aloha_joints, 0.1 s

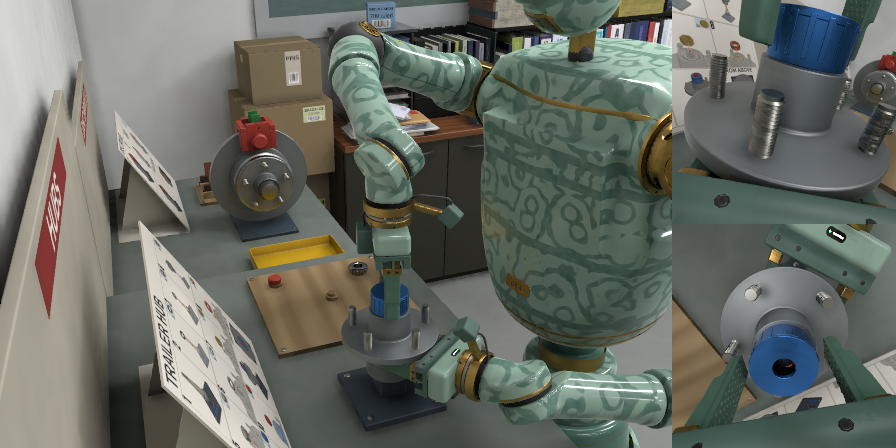R joints 121 -2 -115 85 141 -81 125, 445 57 167, 0 0 -100, 43 90 0, 70. L joints 3 15 -11 112 -107 59 -85, 443 60 86, 45 -89 -3, -90 -45 0, 65. Torso joints 333. Base. Camera 862 765 664, -39 -82 -42, -90 44 -4
[0.059, 0.258, -0.187, 1.947, -1.860, 1.024, -1.483, 0.59, 2.110, -0.038, -2.007, 1.478, 2.463, -1.416, 2.175, 0.64, 0.333, 0.000, 0.000, 0.000]

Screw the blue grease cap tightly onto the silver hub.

[0.060, 0.260, -0.188, 1.947, -1.867, 1.024, -1.474, 0.50, 2.023, 0.001, -1.896, 1.483, 2.384, -1.533, 1.752, 0.64, 0.333, 0.000, 0.000, 0.000]
